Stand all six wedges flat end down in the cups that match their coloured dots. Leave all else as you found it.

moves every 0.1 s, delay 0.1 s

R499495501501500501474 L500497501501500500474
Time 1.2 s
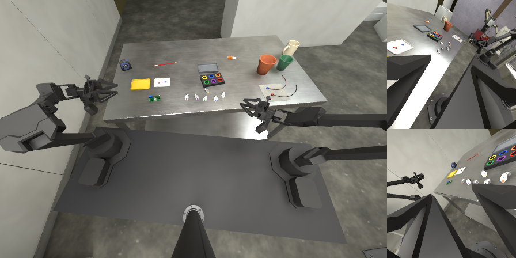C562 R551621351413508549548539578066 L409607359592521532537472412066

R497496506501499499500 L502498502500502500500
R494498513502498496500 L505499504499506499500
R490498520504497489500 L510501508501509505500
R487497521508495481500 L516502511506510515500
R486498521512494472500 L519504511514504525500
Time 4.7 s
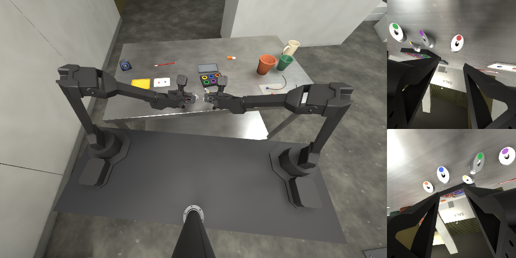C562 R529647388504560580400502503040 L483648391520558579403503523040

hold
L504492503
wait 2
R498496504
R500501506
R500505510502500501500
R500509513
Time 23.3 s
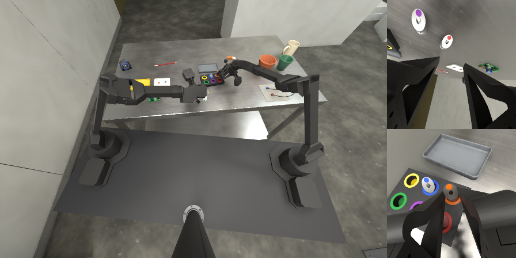C562 R537654441452572551564489576021 L484644385464572559416502446040

R497491503493500496500
R497492506489500493500
R498494505490500493500
hold
hold
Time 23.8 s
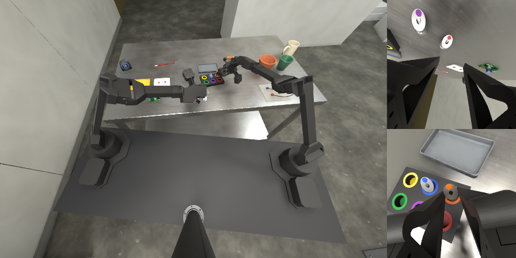C562 R537653442457580541564494577021 L484644385464572559416502446040

hold
R497478501511499505500
R496462502520499510500
R497456503521500511500
R498455505
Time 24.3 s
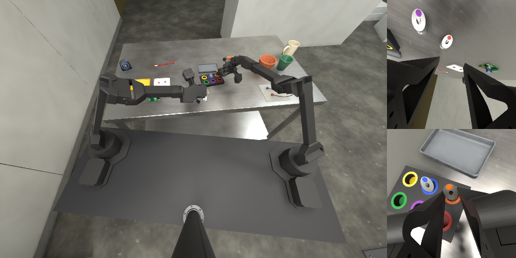C562 R537652442453574549562488577021 L484644385464572559416502446040

R500472504508502506500
R503496500502501502500
R504504499
R503500500
R502487501503501502500
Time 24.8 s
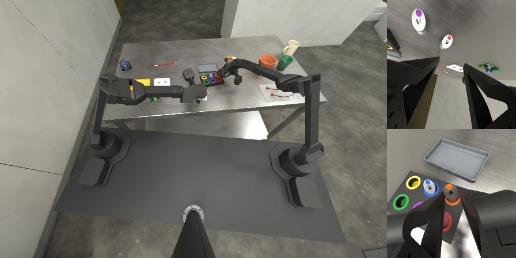C562 R537652441452570552564488576021 L484644385464572559416502446040

R501477501504501502500
R500482501502500501500
R499489502499500499500
R497491504493500495500
R497493507488500493500
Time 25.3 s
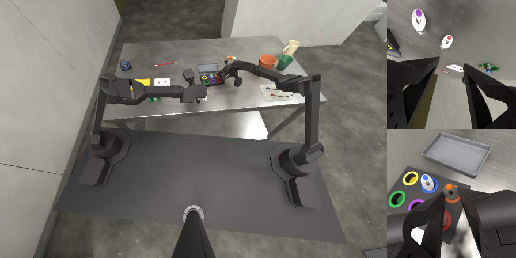C562 R537654440452572550564489576021 L484644385464572559416502446040

R497494506490500493500
hold
hold
R498496501
R498493501502500500500
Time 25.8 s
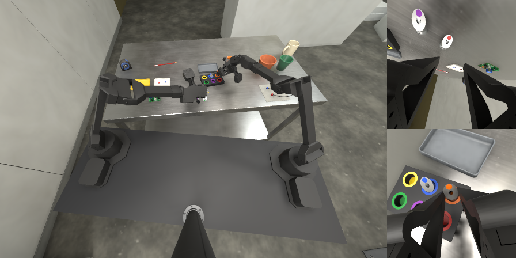C562 R537653442458580542564493577021 L484644385464572559416502446040

R497478500510499505500
R498463500518499510500
R498460499518499510500
R498461501513501508500
R499477503506502505500
